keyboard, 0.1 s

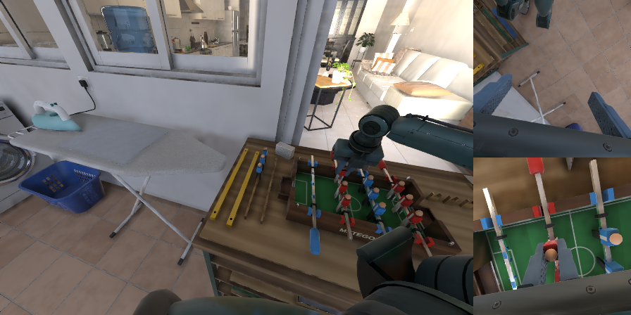R 350 381 418, 8 97 24, 95 0 -31, 16. L -303 88 47, 0 100 0, -93 0 -38, 110. Base. Head -22 38. Camera 482, 0 61 79, 100 0 0

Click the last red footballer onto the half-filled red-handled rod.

R> f7 x15
